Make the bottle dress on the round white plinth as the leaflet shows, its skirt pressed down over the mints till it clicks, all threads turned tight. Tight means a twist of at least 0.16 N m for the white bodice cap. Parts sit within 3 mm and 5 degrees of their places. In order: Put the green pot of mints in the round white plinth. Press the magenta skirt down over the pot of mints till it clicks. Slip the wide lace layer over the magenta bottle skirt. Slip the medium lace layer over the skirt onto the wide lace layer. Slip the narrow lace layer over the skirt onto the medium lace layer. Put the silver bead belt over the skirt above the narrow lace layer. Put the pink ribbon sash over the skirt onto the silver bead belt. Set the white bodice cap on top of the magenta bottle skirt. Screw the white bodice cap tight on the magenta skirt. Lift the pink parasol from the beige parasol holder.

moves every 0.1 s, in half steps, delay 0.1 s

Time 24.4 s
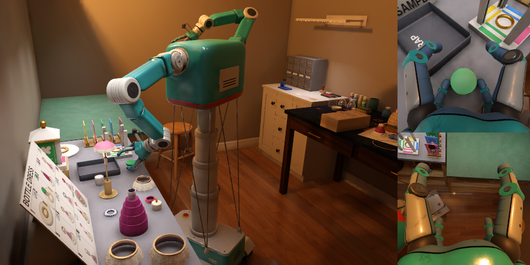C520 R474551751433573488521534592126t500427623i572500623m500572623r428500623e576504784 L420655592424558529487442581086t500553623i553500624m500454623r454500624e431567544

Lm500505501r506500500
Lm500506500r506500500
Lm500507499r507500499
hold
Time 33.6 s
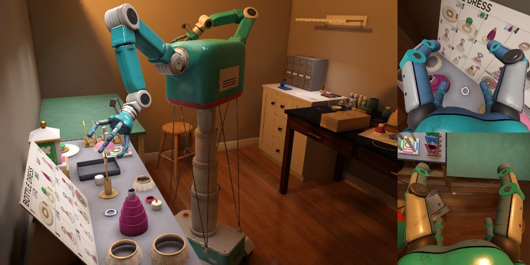C520 R474551751433573488521534592126t500427623i572500623m500572623r428500623e576504784 L425603497464550421421438497098t500556623i556500623m500444624r445500623e430506560

L575566454500456500500
L565558464499462498500
L550544474499472498500
L534530483500482500500
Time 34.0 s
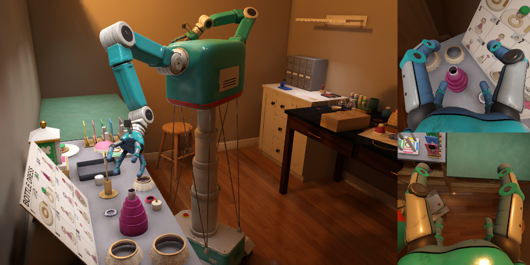C520 R474551751433573488521534592126t500427623i572500623m500572623r428500623e576504784 L441617487489551414425439473098t500556623i556500623m500444624r445500623e427521552

L518514491498490501500
hold
hold
L498498501
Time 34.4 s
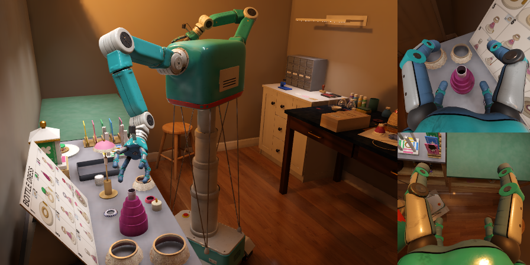C520 R474551751433573488521534592126t500427623i572500623m500572623r428500623e576504784 L445620485495550414428438469098t500556623i556500623m500444624r445500623e426526550

hold
hold
hold
L499500503
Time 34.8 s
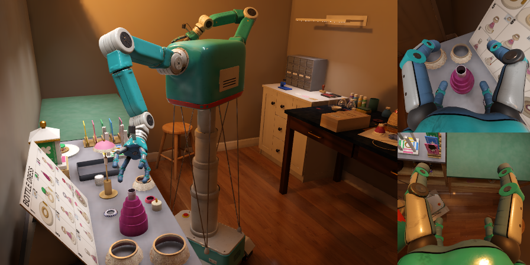C520 R474551751433573488521534592126t500427623i572500623m500572623r428500623e576504784 L444620486495550414428438469098t500556623i556500623m500444624r445500623e426526550

hold
hold
hold
L502510483
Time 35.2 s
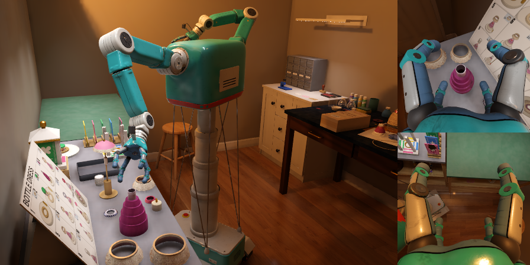C520 R474551751433573488522534592126t500427623i572500623m500572623r428500623e576504784 L444620486494550414428438469098t500556623i556500623m500444624r445500623e426526550

L506524468
L508532462502500499500
L506532468
L504530478
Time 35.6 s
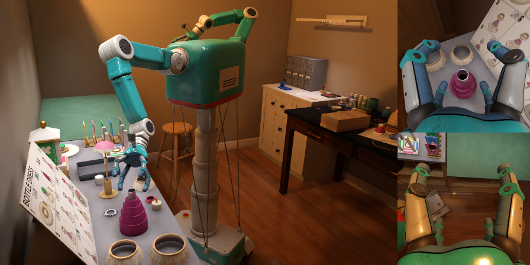C520 R474551751433573488521534592126t500427623i572500623m500572623r428500623e576504784 L445625480495551414427439469098t500556623i556500623m500444624r445500623e426532548

L503530487
L501532493
L500528496
L501516497
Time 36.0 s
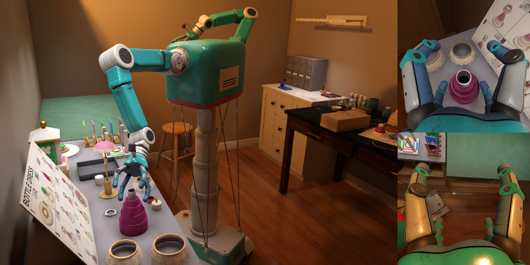C520 R474551751433573488521534592126t500427623i572500623m500572623r428500623e576504784 L445633477495551414427439469098t500556623i556500623m500444624r445500623e426540546

L500504500
hold
hold
Lm500512501r512500501
hold
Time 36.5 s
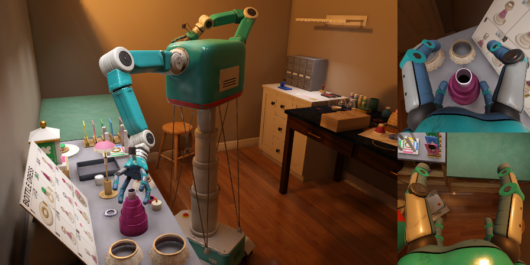C520 R474551751433573488522534592126t500427623i572500623m500572623r428500623e576504784 L445634477495550414427439469097t500556623i556500623m500445624r445500623e426542546

Lm500512500r511500500
Lm500511500r510500500
Lm500510500r509500500
Lm500509500r508500501
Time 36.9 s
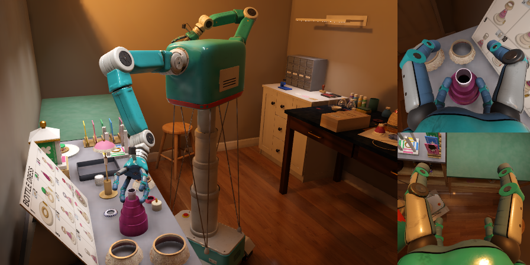C520 R474551751433573488521534592126t500427623i572500623m500572623r428500623e576504784 L445634477495551414427439469083t500556623i556500623m500459624r459500624e426542546

Lm500510499r508500500
Lm500511498r509500500
hold
Lm500508499
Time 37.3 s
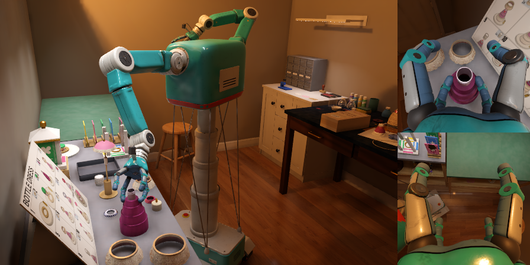C520 R474551751433573488522534592126t500427623i572500623m500572623r428500623e576504784 L445634477495551414427439469079t500556623i556500623m500464624r462500625e426542546

hold
hold
L500494500
L500492500
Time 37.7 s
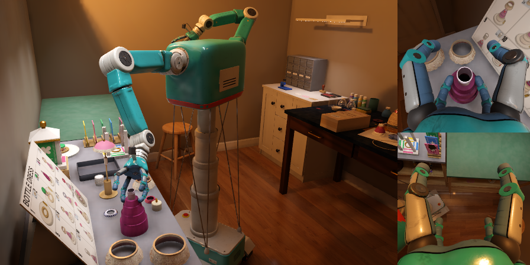C520 R474551751433573488521534592126t500427623i572500623m500572623r428500623e576504784 L445634477495551414427439469078t500556623i556500623m500464625r462500625e426542546

L500488500
L500484500
L500470504500504500500
L499454512500508500500
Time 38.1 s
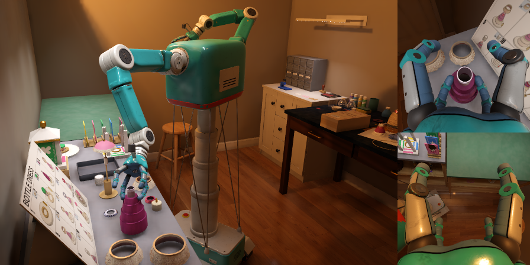C520 R474551751433573489522534592126t500427623i572500623m500572623r428500623e576504784 L445630477494551414427439469076t500556623i556500623m500466624r464500625e426539547

L496436527500520500500
L493428544500530500500
L494430553500536500500
L490440555501538502500
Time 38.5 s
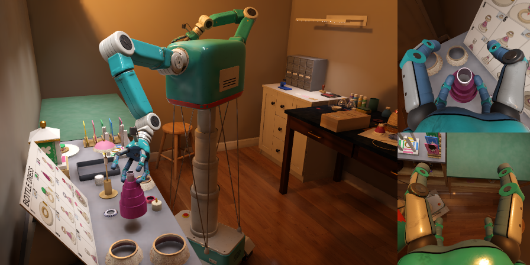C520 R474551751433573489522534592126t500427623i572500623m500572623r428500623e576504784 L444618484480550416423439482076t500556623i556500623m500467624r465500625e426529549

L488452556501538502500
L491462556500538500500
L491470556500538500500
L489476557500540500500
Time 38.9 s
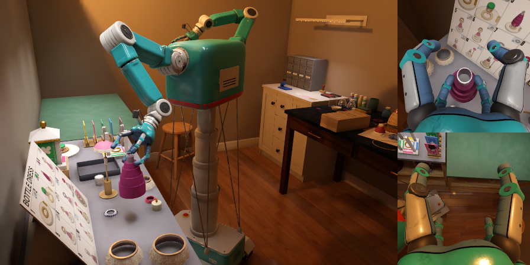C520 R474551751433573489522534592126t500427623i572500623m500572623r428500623e576504784 L441609496457550425421439504076t500556623i556500623m500467624r465500625e427522551

L489482557500540500500
L492488558500538500500
L492494558500538500500
L490500559500538500500
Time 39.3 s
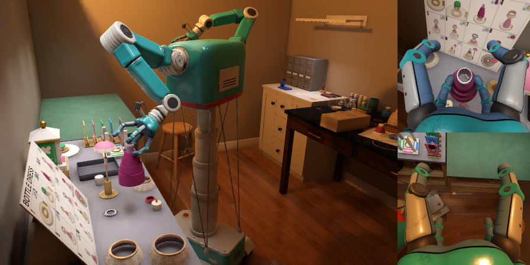C520 R474551751433573489522534592126t500427623i572500623m500572623r428500623e576504784 L439605509438550440425439526076t500556623i556500623m500467624r465500625e427522551

L489504557501540502500
L489506557501540502500
L490510559500538500500
L488514560500538500500
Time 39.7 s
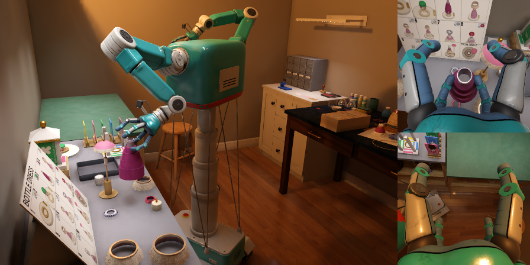C520 R474551751433573488521534592126t500427623i572500623m500572623r428500623e576504784 L436607522423550460436438546076t500556623i556500623m500467624r465500625e428527549

L485516562500538500500
L483516563500538500500
L479516565500538500500
L474516567502538499500
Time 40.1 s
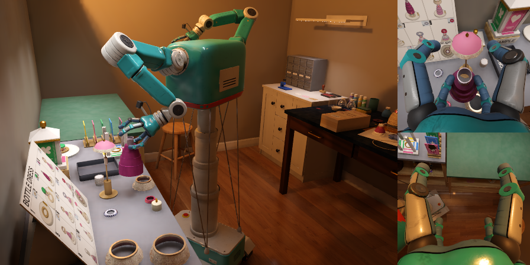C520 R474551751433573488522534592126t500427623i572500623m500572623r428500623e576504784 L433610536415550483452439563076t500556623i556500623m500467624r465500625e428531547

L463516573502538499500
L455516578500538500500
L447514579500536500500
L438510580500532500500
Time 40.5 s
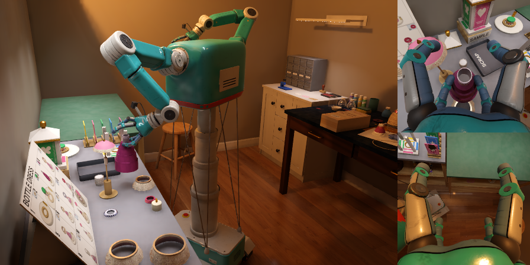C520 R474551751433573488522534592126t500427623i572500623m500572623r428500623e576504784 L423614555414550510473438574076t500556623i556500623m500467624r465500625e427529549

L429506577500528500500
L424504575500522500500
L419502569500516500500e505466513
L414498565500510500500
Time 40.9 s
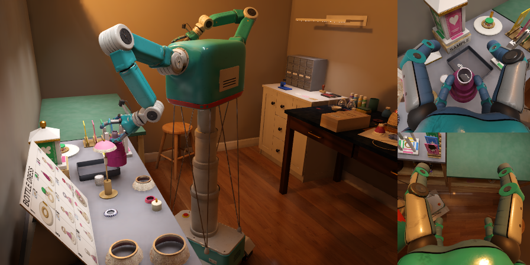C520 R474551751433573489522534592126t500427623i572500623m500572623r428500623e576504784 L409616570417550524486439578076t500556623i555500623m500467624r465500625e426523552

L411494559
L410494556
L409492554500498500500
L406492553500496500500
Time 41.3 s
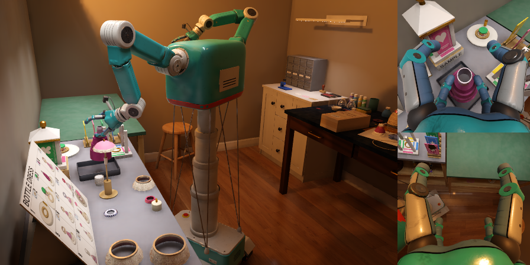C520 R474551751433573489522534592126t500427623i572500623m500572623r428500623e576504784 L389615583417550526488439578076t500556623i556500623m500467624r465500625e427518554

L406492553500494500500
L410494556
L410496558500496500500
L412498561500494500500
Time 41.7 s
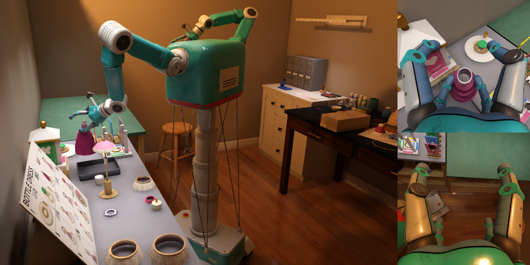C520 R474551751433573488521534592126t500427623i572500623m500572623r428500623e576504784 L369614595417550524486439578076t500556623i556500623m500467624r465500625e425521553

L414502565
L418504567500496500500
L421508570
L426510574500498500500
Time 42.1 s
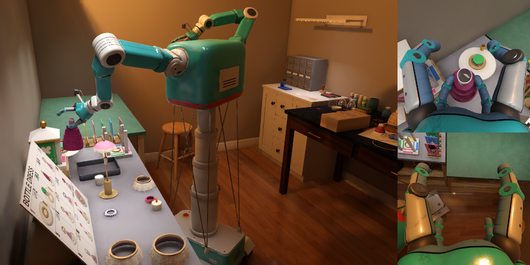C520 R474551751433573488522534592126t500427623i572500623m500572623r428500623e577504784 L351614610416549521483438577076t500556623i556500623m500467624r465500625e418532554

L432512573500498500500
L442514571
L458512558e463544537
L474508541
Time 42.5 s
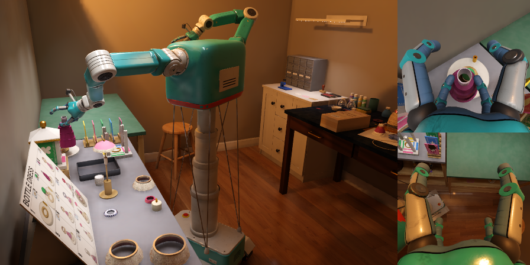C520 R474551751433573488522534592126t500427623i572500623m500572623r428500623e577504784 L337617625416549521483438577076t500556623i556500623m500467624r465500625e408547560

L488502520
hold
hold
hold
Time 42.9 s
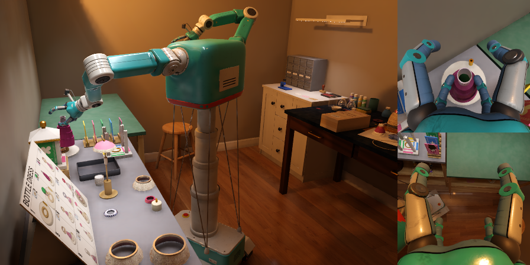C520 R474551751433573488522534592126t500427623i572500623m500572623r428500623e576504784 L334618629416549521483438577076t500556623i556500623m500467624r465500625e404551564

hold
hold
hold
L503496496
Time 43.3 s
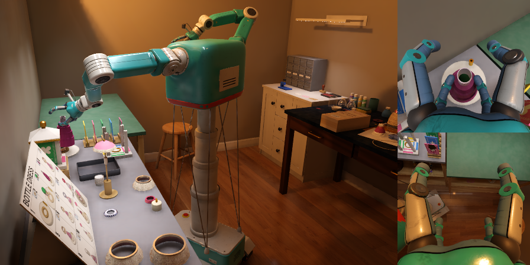C520 R474551751433573488522534592126t500427623i572500623m500572623r428500623e576504784 L334618629415549521483438577076t500556623i556500623m500467624r465500625e404551564

hold
hold
hold
L483504506
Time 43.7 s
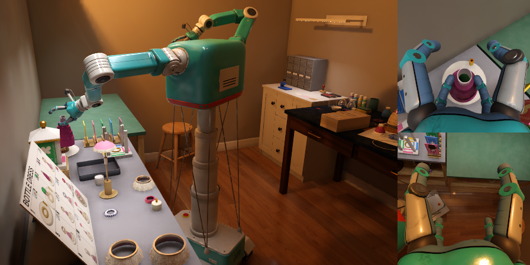C520 R474551751433573488522534592126t500427623i572500623m500572623r428500623e576504784 L335618629415549521483438577076t500556623i556500623m500467624r465500625e404550564

L468510512
L464514514
L472516512
L483516506
